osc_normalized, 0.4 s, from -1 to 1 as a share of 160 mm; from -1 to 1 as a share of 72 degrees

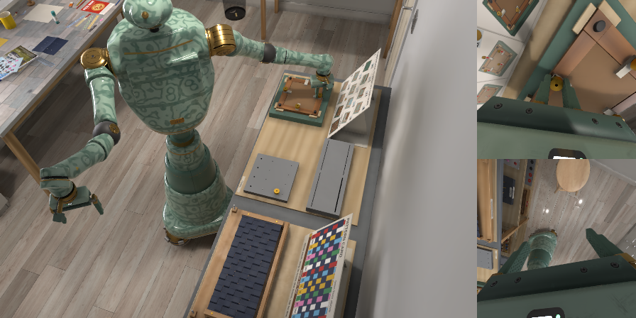R 576 -361 402, 0 1 -100, 0 -100 -1, 110. L -36 729 82, 0 0 -100, -19 -98 0, 22. Base. Camera 1355 41 1510, -61 10 -79, 24 97 -6

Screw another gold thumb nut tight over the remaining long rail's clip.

[0.000, 0.000, 0.000, 0.000, 0.000, 0.000, -1.00, 0.000, 0.000, 0.000, -0.006, -0.008, -0.701, 0.77, 0.000, 0.000, 0.000]
